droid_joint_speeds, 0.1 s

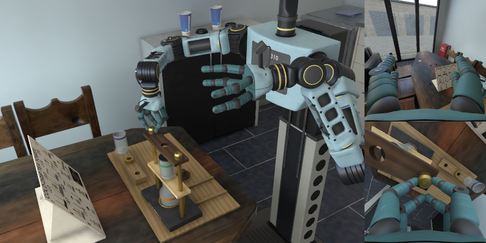R joints 79 38 -77 93 82 -97 111, 506 -159 316, 0 -1 -100, 53 -84 0, 20, tips 18 -18 130, 19 18 131, -19 6 127, -19 -6 127. L joints 30 47 14 131 -119 67 -76, 518 270 645, 93 -37 -7, -37 -93 2, 112, tips 19 66 131, 19 -66 131, -19 -66 131, -19 66 131. Torso joints 756. Base. Camera 900 886 992, -38 -77 -51, -88 47 -6

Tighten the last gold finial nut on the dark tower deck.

[-0.10, -0.11, 0.13, -0.03, -0.09, -0.06, 1.83, 0.95, -0.002, -0.030, 0.015, 0.000, 0.060, 0.031, 0.000, 0.028, 0.020, 0.000, -0.034, 0.020, 0.00, 0.00, -0.01, 0.00, 0.00, 0.00, 0.00, 0.00, 0.000, 0.000, 0.000, 0.000, 0.000, 0.000, 0.000, 0.000, 0.000, 0.000, 0.000, 0.000, 0.000, 0.000, 0.000, 0.00]
